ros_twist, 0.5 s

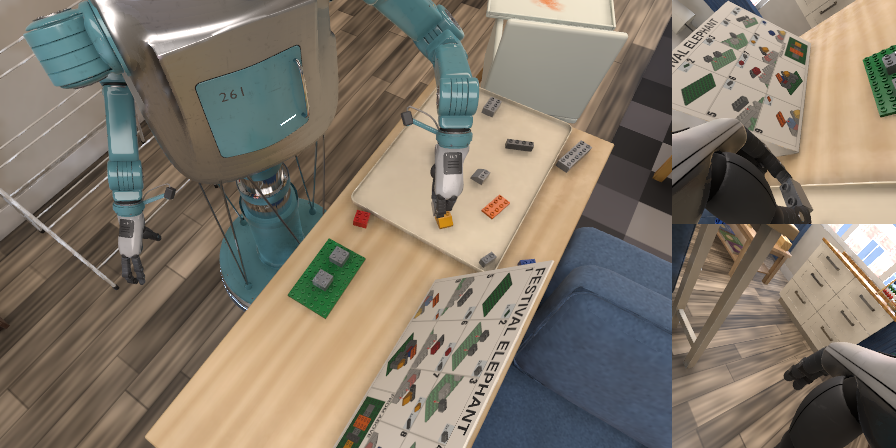R 90 -346 695, 0 0 -100, 77 -64 0, 96, tips 15 -12 123, 21 106 124, 4 106 125. L 409 243 886, -2 -1 -100, -88 47 1, 15, tips 15 -25 124, 15 -66 125, 6 -45 63. Base. Camera 754 -171 1658, -46 24 -86, 50 87 -3

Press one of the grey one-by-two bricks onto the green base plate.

right_twist: {linear: {x: 0.000, y: 0.000, z: 0.000}, angular: {x: 0.00, y: 0.00, z: 0.00}}
right_gripper: {position: 0.096}
right_thumb: {thumb_x: 0.000, thumb_y: 0.000, thumb_z: 0.000}
right_index: {index_x: 0.000, index_y: 0.000, index_z: 0.000}
right_middle: {middle_x: 0.000, middle_y: 0.000, middle_z: 0.000}
left_twist: {linear: {x: 0.017, y: -0.273, z: -0.008}, angular: {x: 0.00, y: 0.01, z: 1.11}}
left_gripper: {position: 0.000}
left_thumb: {thumb_x: 0.000, thumb_y: 0.000, thumb_z: 0.000}
left_index: {index_x: 0.000, index_y: 0.000, index_z: 0.000}
left_middle: {middle_x: 0.000, middle_y: 0.000, middle_z: 0.000}
cmd_vel: {linear: {x: 0.000, y: 0.000}, angular: {z: 0.000}}
